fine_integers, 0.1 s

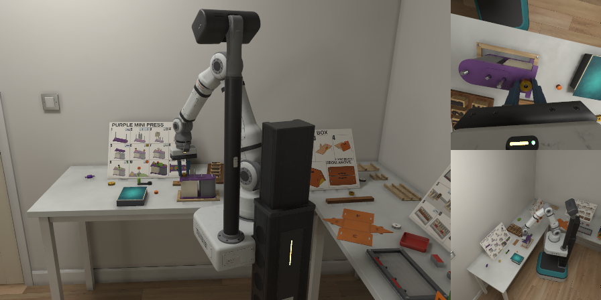R 435 168 116, 0 0 -100, 2 100 0, 24. Base. Camera -1053 567 711, 88 -36 -30, -37 -93 1
43495,16760,11592,301,31396,-12,2390,0,0,0

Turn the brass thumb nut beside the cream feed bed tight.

43506,16763,11571,8768,30171,-9,0,0,0,-2
